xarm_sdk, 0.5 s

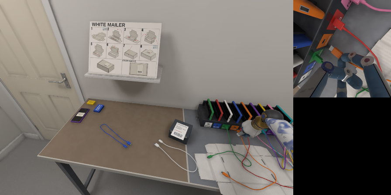R 640 -322 55, 37 2 -93, -93 -6 -37, 11, tips 0 27 99, 7 3 143, -6 2 144. Base. Camera 26 165 721, 79 13 -60, 17 -99 0
arm.set_servo_cartesian([639.6, -322.4, 55.1, -158.2, -0.1, -86.2])
arm.set_gripper_position(67)
arm.move_thumb(0.0, 27.2, 98.6)
arm.move_index(6.8, 2.9, 143.3)
arm.move_middle(-5.9, 2.2, 143.6)
base.move(0.0, 0.0, 0.0)

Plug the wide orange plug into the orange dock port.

arm.set_servo_cartesian([655.2, -323.1, 55.3, -159.0, -0.1, -85.5])
arm.set_gripper_position(0)
arm.move_thumb(0.0, 27.5, 98.8)
arm.move_index(2.5, 2.2, 141.5)
arm.move_middle(-1.3, 2.0, 141.6)
base.move(0.2, 0.0, 0.0)
